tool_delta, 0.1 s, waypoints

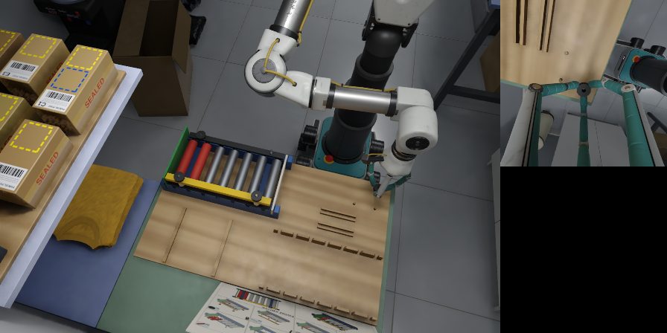R 356 949 459, 0 100 0, 48 0 88, 23, tips 0 -16 198, 15 9 198, -17 10 199. Base. Camera 1765, -1 87 49, 100 2 0

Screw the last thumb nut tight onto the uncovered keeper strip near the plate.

R529497486500500491486t500513496i482490493m520487492 B500500500
